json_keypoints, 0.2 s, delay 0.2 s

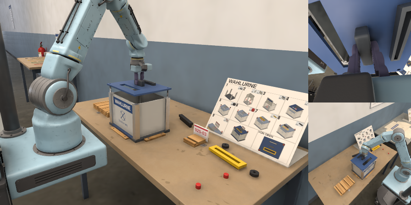R 497 182 1052, 0 0 -100, 100 0 0, 20. Camera -97 -738 1297, 58 76 -31, 80 -60 1
{"arm": {"points": [497.0, 181.9, 1172.3, 477.5, 181.9, 1052.3, 517.0, 181.8, 1052.3]}}

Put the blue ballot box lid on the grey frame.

{"arm": {"points": [496.6, 181.5, 1169.4, 487.0, 181.4, 1049.4, 507.0, 181.4, 1049.5]}}
